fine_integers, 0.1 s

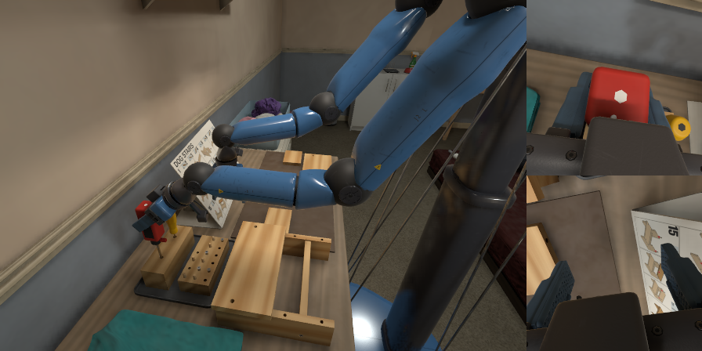R 582 -21 139, 0 0 -100, 100 1 0, 94. L 732 221 218, 77 1 -64, 1 -100 0, 46. Base. Camera 325 693 681, 16 -84 -52, -98 -19 0
58182,-2110,13911,-22117,-22297,7,9360,73160,22102,21842,-28401,-127,-13258,4601,0,0,0

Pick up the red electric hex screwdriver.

58127,-2122,13955,-22121,-22301,-5,9360,73066,22033,24697,-28359,-102,-13276,3632,10,-5,-1
